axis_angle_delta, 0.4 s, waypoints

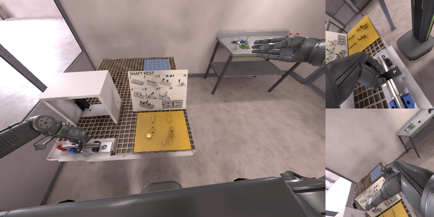R 457 -345 1454, 48 85 -21, 82 -52 -24, 81, tips 13 -10 103, 18 89 104, 3 90 105, -11 90 102, -24 88 86. L 380 398 1033, -4 26 -96, -11 96 26, 8, tips 11 -27 104, 19 -46 105, 5 -49 104, -8 -35 47, -18 -35 43. Base. Camera 127 -7 1599, 61 -6 -79, -10 -99 0

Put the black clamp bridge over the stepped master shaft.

right position: 0.0 0.0 0.0; rotation: 0.02 -1.00 0.00 0.1
left position: 0.0 0.0 -1.8; gripper: 0.0; thumb: 0.4 -1.8 -0.7; index: -0.1 0.8 -0.3; middle: 0.0 0.7 -0.3; ring: 0.0 0.1 0.1; little: 0.0 0.0 0.0
